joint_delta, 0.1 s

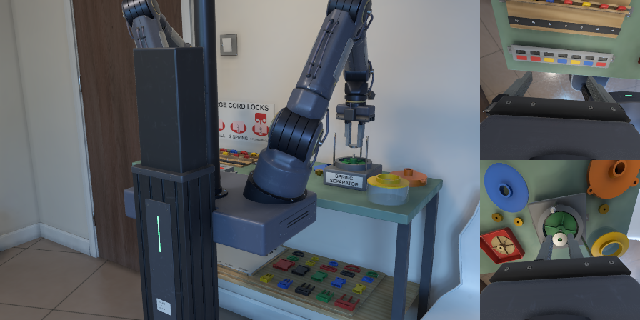R joints -16 27 -11 100 -18 57 20, 458 -194 133, 0 0 -100, -7 -100 0, 29. L joints 11 0 -16 105 -19 66 -20, 332 415 197, 0 0 -100, 0 -100 0, 110. Torso joints 478. Base. Camera -914 -741 442, 78 57 -24, 58 -81 -2

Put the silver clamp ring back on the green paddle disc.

R514515506510494474461490 L500500500501500500500500 B500500500
